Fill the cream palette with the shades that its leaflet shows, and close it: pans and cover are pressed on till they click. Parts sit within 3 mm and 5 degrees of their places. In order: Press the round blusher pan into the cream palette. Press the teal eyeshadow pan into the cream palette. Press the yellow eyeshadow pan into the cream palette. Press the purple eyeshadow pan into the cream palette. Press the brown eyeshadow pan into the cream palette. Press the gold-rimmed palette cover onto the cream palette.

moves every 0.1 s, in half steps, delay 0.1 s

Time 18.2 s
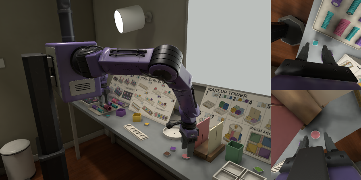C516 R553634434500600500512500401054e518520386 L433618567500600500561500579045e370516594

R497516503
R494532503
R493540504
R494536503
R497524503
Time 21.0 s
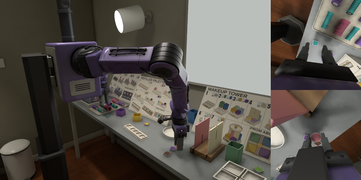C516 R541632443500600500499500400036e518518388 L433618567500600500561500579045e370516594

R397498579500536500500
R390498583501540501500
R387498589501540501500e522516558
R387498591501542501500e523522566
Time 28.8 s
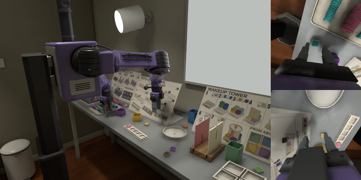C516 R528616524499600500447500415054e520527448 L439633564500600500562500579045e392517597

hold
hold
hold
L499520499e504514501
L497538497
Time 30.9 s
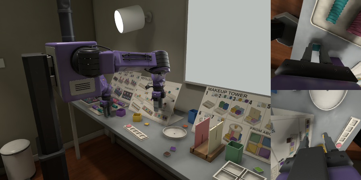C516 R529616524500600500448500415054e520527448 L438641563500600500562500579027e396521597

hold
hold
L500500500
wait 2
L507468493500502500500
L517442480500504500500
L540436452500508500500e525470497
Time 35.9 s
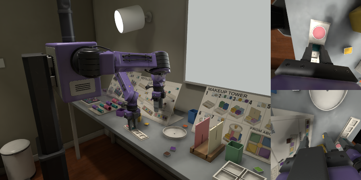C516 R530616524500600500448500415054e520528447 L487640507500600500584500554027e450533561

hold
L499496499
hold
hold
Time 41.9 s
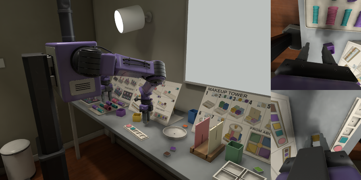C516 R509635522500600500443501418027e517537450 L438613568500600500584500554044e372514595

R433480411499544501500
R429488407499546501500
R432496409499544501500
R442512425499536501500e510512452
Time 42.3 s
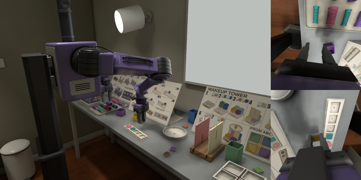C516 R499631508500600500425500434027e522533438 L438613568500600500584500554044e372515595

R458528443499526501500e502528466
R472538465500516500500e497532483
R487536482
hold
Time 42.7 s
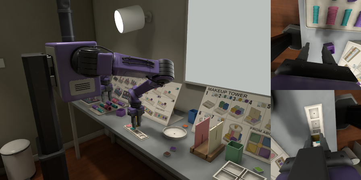C516 R492634500500600500417500444027e523536434 L438613568500600500584500554044e372514595

R499514499
R500506500500500500500
R500502500
hold
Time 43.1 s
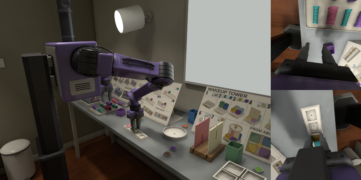C516 R492637499500600500416500445027e522538434 L438613568500600500584500554044e372514595

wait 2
R500502500
R500504503
R500508503
R501510501
R500512500500502500500
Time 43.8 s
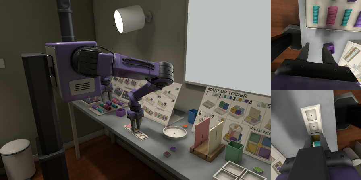C516 R492638499500600500416500445027e522539434 L438613568500600500584500554044e372514595

R500514500
R499518499
R500520500
R499522499
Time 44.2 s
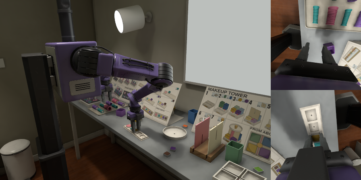C516 R492640499500600500416500446027e522540435 L438613568500600500584500554044e372514595

R499526499
hold
R500524500
hold
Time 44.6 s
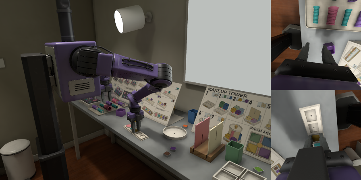C516 R492640499500600500416500446027e522540435 L438613567500600500584500554044e372514595

hold
R500514500
R500504500
R500496500
R500492500
R500490500 L500500500
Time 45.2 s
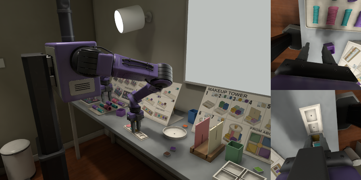C516 R492640499500600500416500446027e522540435 L438613568500600500584500554044e372515595

hold
R499494499
hold
hold
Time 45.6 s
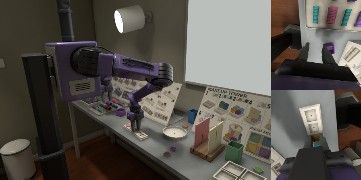C516 R492639499500600500416500446027e522539435 L438613568500600500584500554044e372514595

hold
hold
R500504500
R500510500
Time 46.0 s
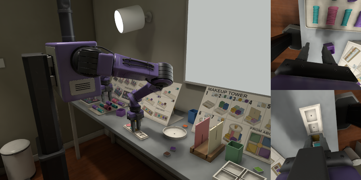C516 R492639499500600500416500446027e522539435 L438613568500600500584500554044e372514595

hold
R500508500500500500517
R499502499
hold
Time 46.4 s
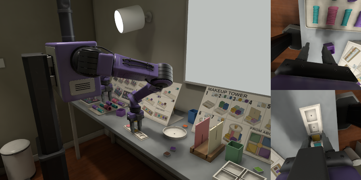C516 R492640499500600500416500446044e522540435 L438613568500600500584500554044e372514595

hold
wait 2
R506470494
R514442486500506500500
R533434468500518500500
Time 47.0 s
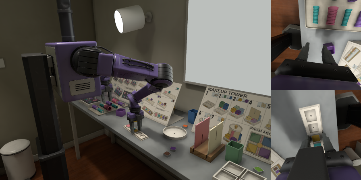C516 R492640499500600500416500446044e522540435 L438613568500600500584500554044e372514595

R553450448500534500500
R568470432500544500500
R576484423500550500500
R580490419500552500500
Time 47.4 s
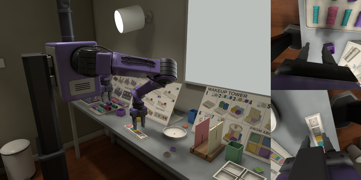C516 R499631491500600500408500461044e525533421 L438613568500600500584500554044e372514595

R582492418499552501500e495492395
R583492416499552501500
R583492416500552500500
R583494416499552499500
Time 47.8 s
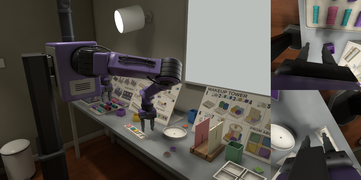C516 R512629479499600500401499487044e524531406 L438613568500600500584500554044e372515595

R583494416499552499500
R583494416499552499500
R583492416500552500500
R583492416500552500500
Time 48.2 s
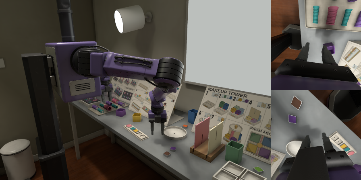C516 R525629466500600500401500515044e520529393 L438613568500600500584500554044e371515595

R582494418500550500500
R569508428499544499500
R555522442499536499500
R536532462499524499500
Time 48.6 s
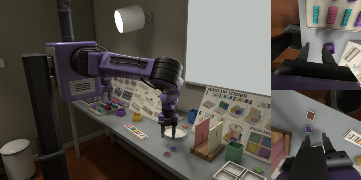C516 R535628455500600500407500537044e518528386 L438613568500600500584500554044e372515595

R521534478
R508526491
hold
R501506499500500500500
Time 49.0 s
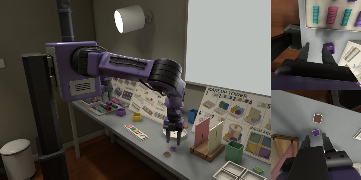C516 R540633451500600500411500546044e517530386 L438613568500600500584500554044e372515595

hold
R500500500
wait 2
R499520501
R497536503
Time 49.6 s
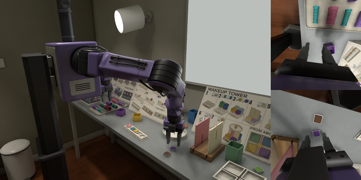C516 R540633451500600500411500546044e517530386 L438613568500600500584500554044e372515595

R496546502
R497540500
R500526500
hold
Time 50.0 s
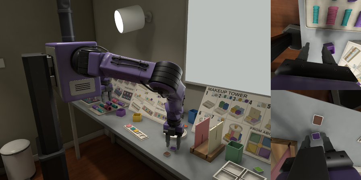C516 R540640451500600500411500546044e518533389 L438613568500600500584500554044e372515595

hold
hold
hold
R500500500500500500460
R500500500500500500460
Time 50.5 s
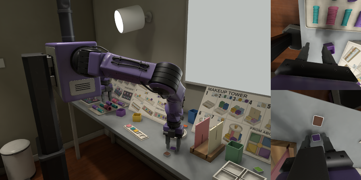C516 R540641451500600500411500546044e518533389 L438613568500600500584500554044e372515595

R500500500500500500467
hold
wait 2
R494470506500496500500
R485444513500492500500
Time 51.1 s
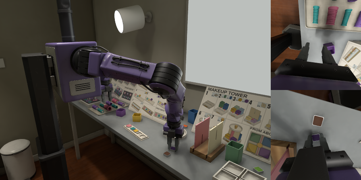C516 R539640451500600500411500546027e518533389 L438613568500600500584500554044e372515595

R469438529500480500500e498480490
R451452542499468501500e503490503
R438472556499456501500e512498525
R432486565500450500500
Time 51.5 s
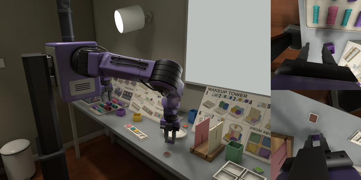C516 R534632456500600500406500534027e518530388 L438613568500600500584500554044e372515595

R428492569500448500500
R425494569501448501500
R425494569501448501500
R424496571501448501500
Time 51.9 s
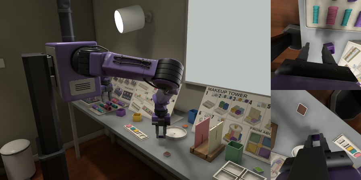C516 R523631467500600500400500507027e521530396 L438613568500600500584500554044e372514595

R424496571500448500500
R424496571500448500500
R425496569500448500500
R425494569500448500500
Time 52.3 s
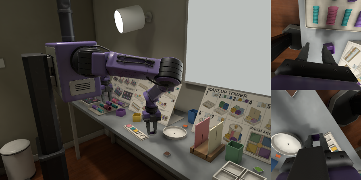C516 R511631478500600500402500479027e524531408 L438613568500600500584500554044e372514595

R425496569501448501500e506508581
R428498567501450501500e502510582
R436512558501456501500e497518575
R451526545500466500500e494524564
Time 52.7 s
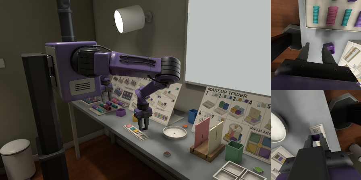C516 R502630487500600500410500457027e525531417 L438613568500600500584500554044e372514595

R468536528500478500500
R482538516
R493528507
hold
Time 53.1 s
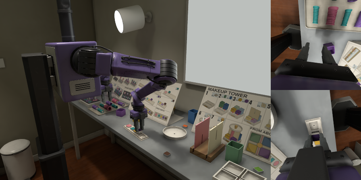C516 R496635491500600500416500446027e524535426 L438613568500600500584500554044e372514595

R500506500
hold
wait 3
R500504500
R500506500
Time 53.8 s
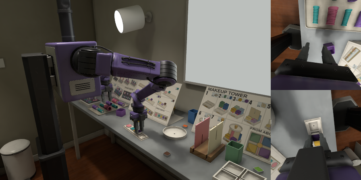C516 R496636491500600500416500446027e524536426 L438613568500600500584500554044e372514595

R500510500
R500512500
R500514500
R500516500
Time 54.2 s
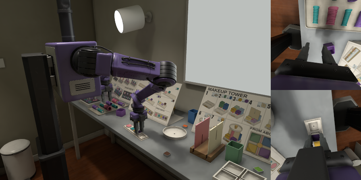C516 R496638492500600500416500446027e524537427 L438613568500600500584500554044e372514595

R500518500
R500520500
R500522500
R500526500
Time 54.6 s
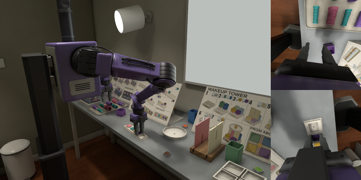C516 R496640492500600500416500446027e523538427 L438613568500600500584500554044e372514595

R500526500
hold
hold
hold
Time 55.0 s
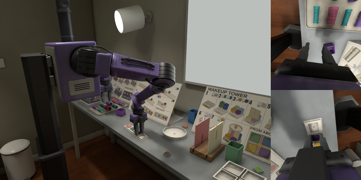C516 R496640492500600500416500446027e523538428 L437613567500600500584500554044e372514595

R501514499
R501504499
R501498499
R501492499
R501490499
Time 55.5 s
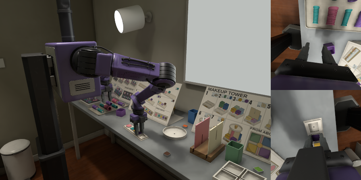C516 R496640492500600500416500446027e523538427 L438613568500600500584500554044e372515595

hold
hold
hold
hold
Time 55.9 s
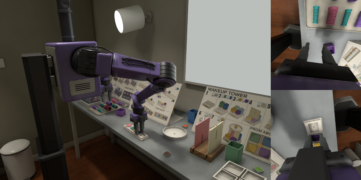C516 R497639492500600500416500446027e524537427 L438613568500600500584500554044e372514595

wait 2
R500506500
R500510500
hold
R499506501500500500517
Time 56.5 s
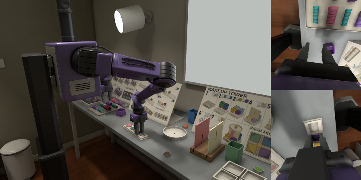C516 R497640492500600500416500446027e523538427 L438613568500600500584500554044e372514595

hold
hold
hold
hold
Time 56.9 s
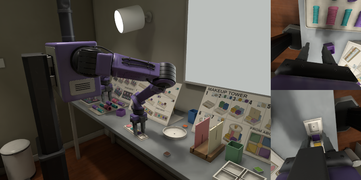C516 R496640492500600500416500446044e523538428 L438613568500600500584500554044e372514595

hold
R505470491
R512442481
R532434453500498500500
R549448423500496500500
R564468398500494500500
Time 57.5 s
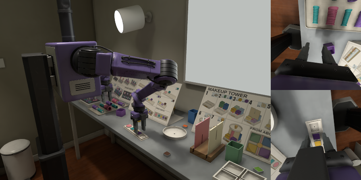C516 R499633488500600500416500446044e525532420 L438613568500600500584500554044e372514595

R573480387500494500500e493462371
R577486382500494500500e482472372
R575490381499494501500
R575490381499492501500
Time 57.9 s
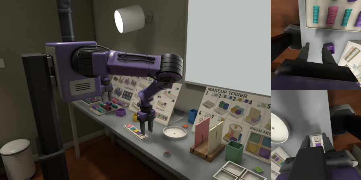C516 R509630474500600500418500443044e524527406 L438613568500600500584500554044e372515595

R575492381
R577490382500492500500
R574494385
R564506398500494500500
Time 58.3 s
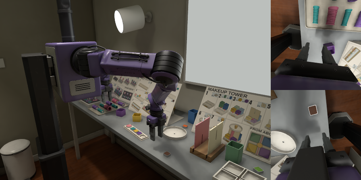C516 R522628453500600500420500440044e516523384 L438613568500600500584500554044e371515595

R552522417
R536532446
R521532470499498499500
R510524487
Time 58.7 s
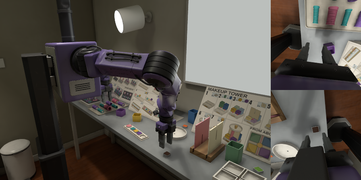C516 R530631441499600501421500438044e513524378 L438613568500600500584500554044e371515595

hold
hold
hold
hold
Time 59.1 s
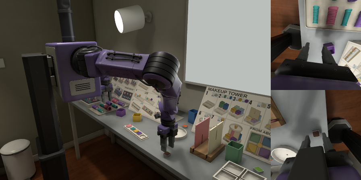C516 R530633440500600500422500438044e513524378 L438613568500600500584500554044e371515595

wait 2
R499520501
R497538503
R497548503
R499542501
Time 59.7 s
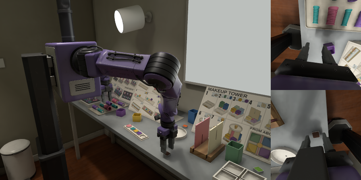C516 R530637440500600500422500438044e515525381 L438613568500600500584500554044e371515595

R499528501
hold
hold
hold
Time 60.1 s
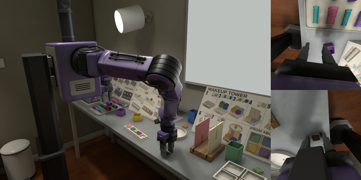C516 R530641441500600500422500438044e516527383 L438613568500600500584500554044e371515595

hold
R500500500500500500460
R500500500500500500460
R500500500500500500460
R500500500500500500490
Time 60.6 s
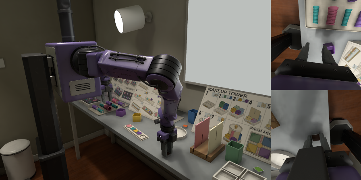C516 R530641441500600500422500438027e516527383 L438613568500600500584500554044e372515595

R500500500500500500490
R500500500500500500490
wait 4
R496468507
R486440520
R466434550500502500500e501482501
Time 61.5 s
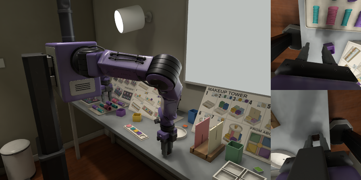C516 R529638442500600500422500438027e515525382 L438613568500600500584500554044e372515595

R445450580499506501500e519496535
R430472605499508501500
R423484618500508500500
R422490622500508500500
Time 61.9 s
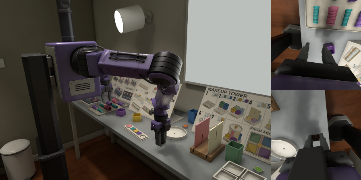C516 R521631455500600499420500441027e519525389 L438613568500600500584500554044e372514595

R419492622500508500500
R419492619501508501500
R420496618503508500500
R431510603
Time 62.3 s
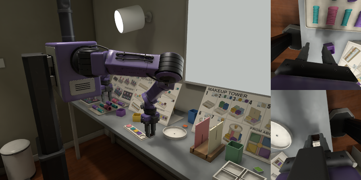C516 R509630473500600499417500444027e524527406 L438613568500600500584500554044e372514595

R444528582501504501500
R464536552500504500500
R479536527
R492526511
